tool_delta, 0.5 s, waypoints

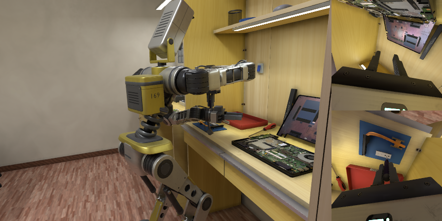R 262 269 1296, 0 100 0, -71 0 70, 13. L 323 259 952, 90 0 -43, 43 0 90, 36. Base. Camera 399, -1 22 98, 100 5 0

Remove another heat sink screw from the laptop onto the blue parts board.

R530433465500500562487 L500500500501500500500 B500500500
